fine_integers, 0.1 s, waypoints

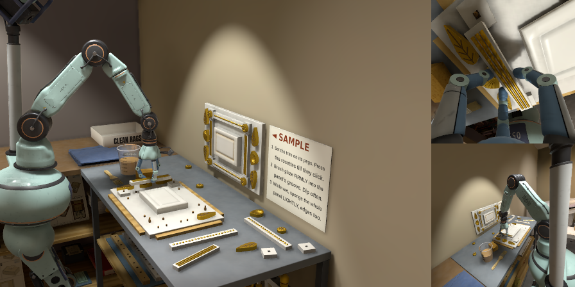R 420 -133 71, -1 1 -100, -85 -52 0, 36, tips 0 -25 147, 24 14 147, -22 12 146. Base. Camera -236 -1882 755, 47 84 -27, 87 -49 1
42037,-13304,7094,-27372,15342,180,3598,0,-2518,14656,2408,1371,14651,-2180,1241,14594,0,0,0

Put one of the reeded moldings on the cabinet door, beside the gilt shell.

41838,-13805,6738,-27306,15501,137,2185,0,-2102,14528,1709,942,14434,-1692,1011,14414,0,-7,1
